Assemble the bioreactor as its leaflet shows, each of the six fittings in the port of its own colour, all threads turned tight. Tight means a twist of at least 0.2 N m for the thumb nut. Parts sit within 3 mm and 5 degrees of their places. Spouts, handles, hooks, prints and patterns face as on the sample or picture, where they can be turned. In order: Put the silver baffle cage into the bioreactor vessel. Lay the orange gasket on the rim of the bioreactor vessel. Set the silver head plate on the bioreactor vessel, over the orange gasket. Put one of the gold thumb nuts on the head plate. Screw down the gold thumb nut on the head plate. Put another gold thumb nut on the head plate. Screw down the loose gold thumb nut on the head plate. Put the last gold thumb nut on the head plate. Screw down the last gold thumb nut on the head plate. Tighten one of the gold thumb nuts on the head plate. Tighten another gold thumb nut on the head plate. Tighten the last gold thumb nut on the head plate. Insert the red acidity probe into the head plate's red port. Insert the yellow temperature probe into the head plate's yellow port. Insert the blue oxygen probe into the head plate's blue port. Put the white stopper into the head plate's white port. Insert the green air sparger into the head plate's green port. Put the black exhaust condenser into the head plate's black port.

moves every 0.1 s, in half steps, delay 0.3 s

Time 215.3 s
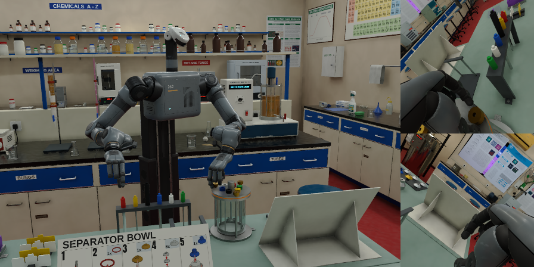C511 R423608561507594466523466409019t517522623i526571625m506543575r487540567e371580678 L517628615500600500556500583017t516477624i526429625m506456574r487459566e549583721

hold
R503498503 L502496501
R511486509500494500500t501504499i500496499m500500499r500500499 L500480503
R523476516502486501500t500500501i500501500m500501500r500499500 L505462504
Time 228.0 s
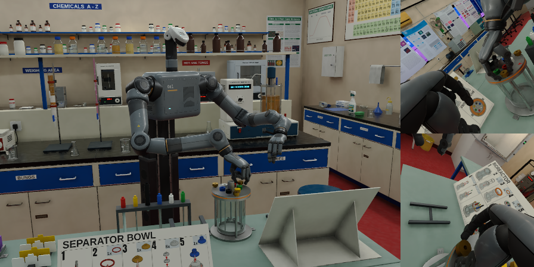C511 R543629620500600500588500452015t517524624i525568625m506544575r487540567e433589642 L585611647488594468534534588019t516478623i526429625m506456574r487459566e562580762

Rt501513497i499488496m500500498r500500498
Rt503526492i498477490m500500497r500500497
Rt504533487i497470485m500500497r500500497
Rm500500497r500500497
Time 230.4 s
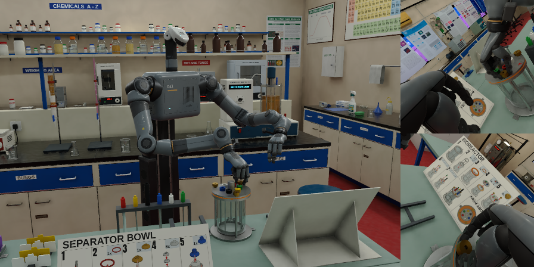C511 R543629620501600500555500417007t514530623i525563624m506545563r486542557e440593651 L585611647488594468534534588019t516478623i526429625m506456574r487459566e562580762

R497502500502528501500e520486485
R499502502502526501500e519486487
R499502502500524500500
R499502502500524500500e518492497
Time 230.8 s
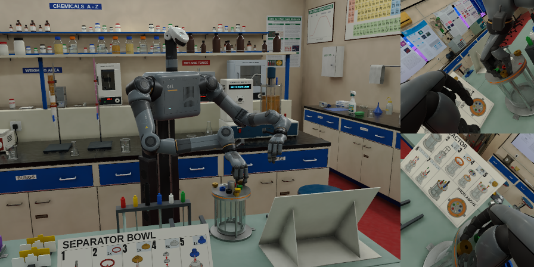C511 R543629620500600500535500406007t514530623i525563624m506545563r486542557e444590648 L584611647488594468534534588019t516478623i526429625m506456574r487459566e562580762

R499502502502524501500e520488491
R499502502502522501500
R499502502500522500500
R499502502499516502500
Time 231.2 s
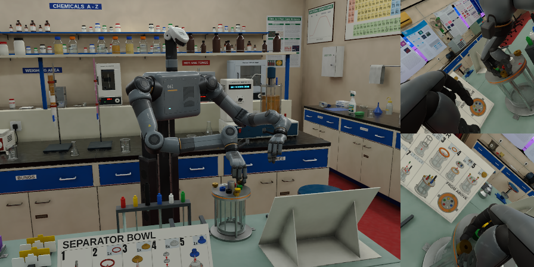C511 R543629620500600500517500401008t515530623i525563624m506545563r486542557e448588646 L585611647488594468534534588019t516478623i526429625m506456574r487459566e562580762

R499502502
hold
hold
Rt507520494i498481493
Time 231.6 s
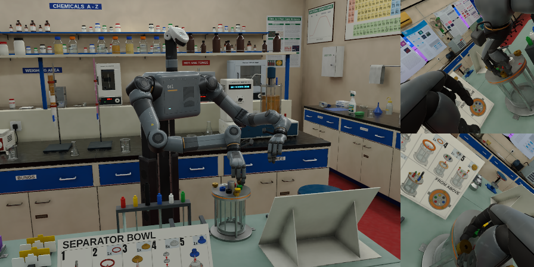C511 R543629621500600500504500400008t515530623i525563624m506545563r486542557e451587648 L585611647488594468534534588019t516478623i526429625m506456574r487459566e562580762

R499500502t501504499i499497499
Rt500499500i500501500
Rt500498500i500501500
Rt500498500i500501500
Rt500498500i500501500
Rt500497500i500503500
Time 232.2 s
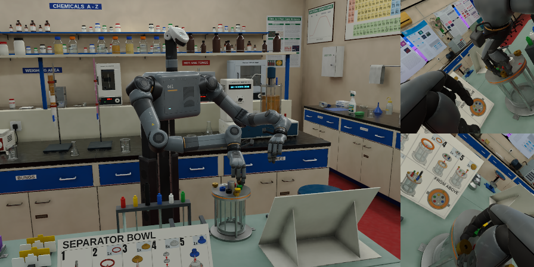C511 R543629621500600500504500400010t514528623i525565625m506545563r486542557e451587648 L585611647488594468534534588019t516478623i526429625m506456574r487459566e562580762

hold
hold
Ri500502500
hold
R500500500501494498500i500501499
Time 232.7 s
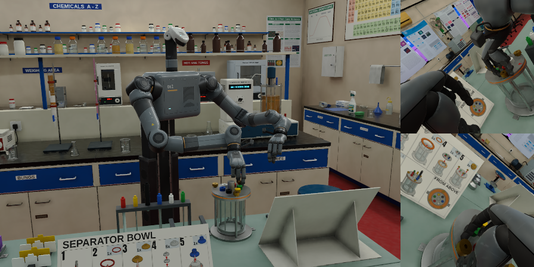C511 R543629621500600500504500400015t514525623i525568625m506545563r486542557e451587648 L585611647488594468534534588019t516478623i526429625m506456574r487459566e562580762

R500500500500486500500e486496486
R498500499500476500500t501499500i500499500m500499502r500499502
R500500500500468500500t502499500m500499507r500499505
R500500500500464500500i500499501m500498507r500499505
R501498498500464500500m500499507r500499506
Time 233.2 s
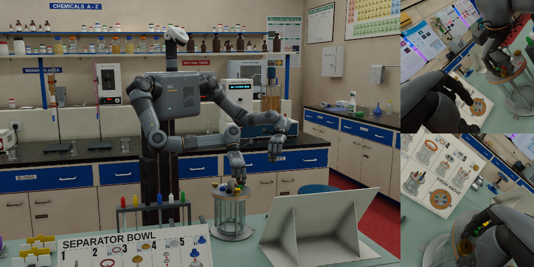C511 R543629621500600500511500401016t514524623i526569624m506545563r486542557e449587645 L585611647488594468534534588019t516478623i526429625m506456574r487459566e562580762

R498500499500462500500t501500500m500500505r500499505
R498500499501462498500m500501504
R500500500501464498500t501501500r500500502
R501500498500464500500
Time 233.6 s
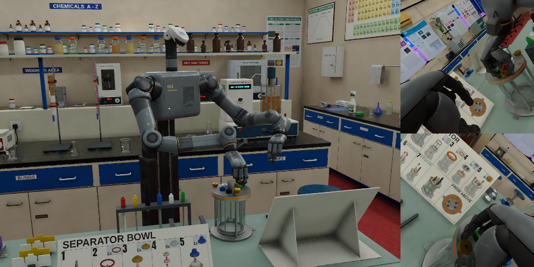C511 R543629620500600499537500407015t516524623i525568625m506543571r487541563e442586641 L584611647488594468534534588019t516478623i526429625m506456574r487459566e562580762

R501500498500462500500r500500501e476484473
R501500498500462500500
R498500499501464498500
R498500499501464498500
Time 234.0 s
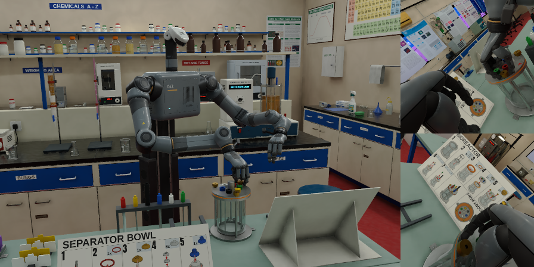C511 R543629620500600499561500421015t517524623i525568625m506544574r487540566e436584636 L584611647488594468534534588019t516478623i526429625m506456574r487459566e562580762

R500498500500464500500
R501498498500464500500
R501500498500464500500
R501500498500466500500
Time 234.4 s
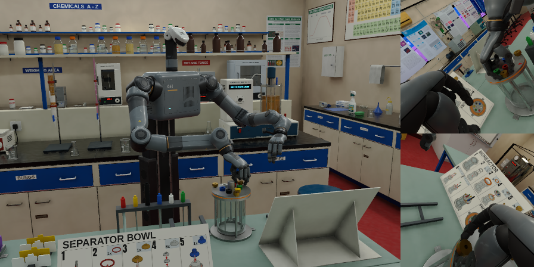C511 R543629620500600499581499441015t517524623i525568625m506544574r487540567e432581632 L584611647488594468534534588019t516478623i526429625m506456574r487459566e562580762

R498500499501474498500
R498498499501482498500
hold
hold
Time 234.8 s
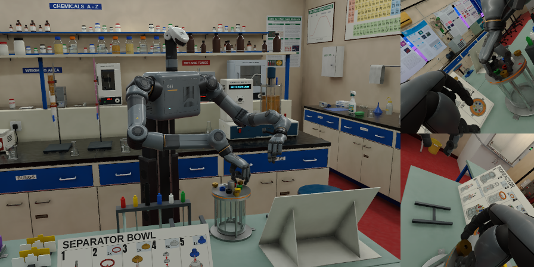C511 R544629620500600499593499463015t517524623i525568625m506544574r487540567e430577627 L585611647488594468534534588019t516478623i526429625m506456574r487459566e562580762

hold
hold
R500500500499500502500t500502500i500497500
Rt500504500i500495500
hold
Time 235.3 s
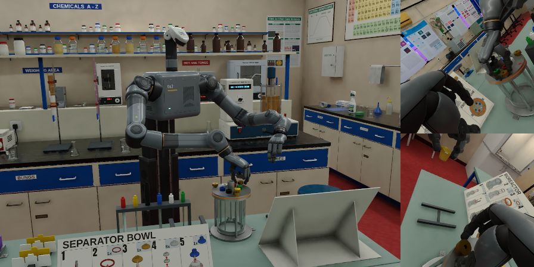C511 R543628620501600499595499469015t517524623i525568625m506544574r487540567e430576627 L585611647488594468534534588019t516478623i526429625m506456574r487459566e562580762

Rt500503500i500499500
R500500500t500504499i499493498
Rt502517495i499481493m500500498r500500498
Rt503528490i497471487m500500497r500500497
